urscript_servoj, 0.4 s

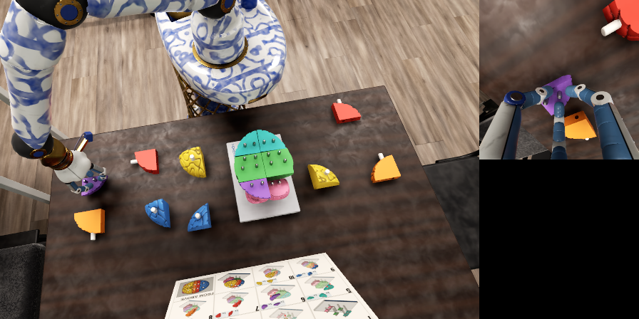R joints 70 57 -6 89 9 35 -96, 196 -500 792, 0 -1 -100, 97 25 -1, 24, tips 0 -20 147, 17 10 147, -17 10 147. Torso joints 573. Base. Camera 635 -189 1566, -36 14 -92, 43 90 -3
servoj([1.2267, 0.9900, -0.1098, 1.5460, 0.1509, 0.6041, -1.6668])
rq_move(212)
set_thumb([0.000, -0.020, 0.147])
set_index([0.017, 0.010, 0.147])
set_middle([-0.017, 0.010, 0.147])
set_torso([0.573])
set_base([0.000, 0.000, 0.0000])

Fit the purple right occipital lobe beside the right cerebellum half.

servoj([1.2310, 0.9952, -0.1067, 1.5419, 0.1531, 0.6044, -1.6674])
rq_move(214)
set_thumb([0.000, -0.017, 0.147])
set_index([0.015, 0.009, 0.147])
set_middle([-0.015, 0.009, 0.147])
